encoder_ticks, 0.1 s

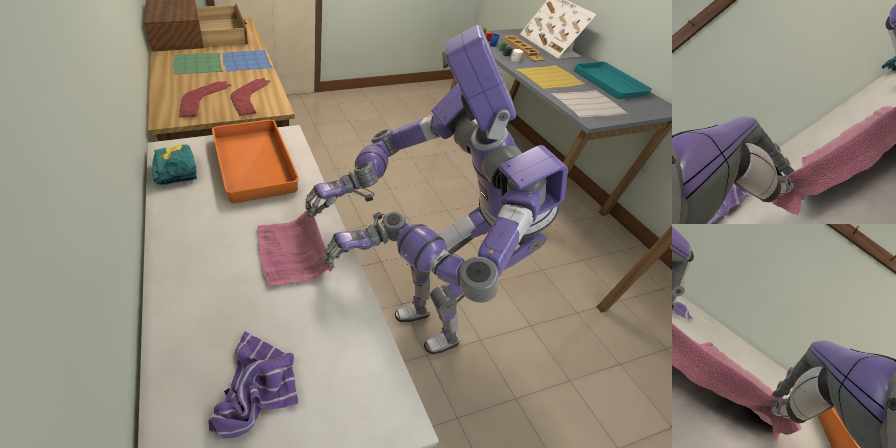R joints 72 37 -54 113 -6 -61 63, 620 -101 84, 56 5 -82, 82 8 57, 0, tips 16 38 125, 22 54 127, 1 52 126, -12 47 122. L joints 97 42 -87 113 -4 -71 89, 618 106 84, 56 0 -83, -83 0 -56, 0, tips 14 -39 124, 21 -52 126, 3 -54 126, -12 -47 121. Torso joints 344. Base. Camera 870 859 1034, -23 -66 -71, -96 28 5
2862,2473,1431,3329,1983,1353,2760,0,16,38,125,22,54,127,1,52,126,-12,47,122,3155,2531,1058,3333,2000,1244,3064,0,14,-39,124,21,-52,126,3,-54,126,-12,-47,121,344,0,0,2048

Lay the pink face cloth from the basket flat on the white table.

2860,2475,1432,3333,1982,1351,2760,0,20,76,107,18,28,114,4,41,120,-12,47,122,3155,2532,1059,3337,2000,1241,3063,0,20,-73,107,19,-31,116,5,-43,120,-12,-47,121,344,2,0,2048
